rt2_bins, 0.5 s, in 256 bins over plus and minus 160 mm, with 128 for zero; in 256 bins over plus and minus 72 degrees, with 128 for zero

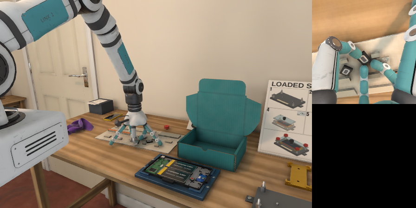R 628 -57 9, 0 0 -100, 97 23 0, 26, tips 0 -21 132, 108 -35 133, 13 17 132, -12 17 132, -108 -35 134. Base. Camera -210 -449 442, 91 32 -27, 32 -95 -4

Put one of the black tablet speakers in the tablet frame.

0 126 126 141 128 128 128 214 128 128 128 130 128 126 128 128 128 128 128 128 128 128 128 128 128 128
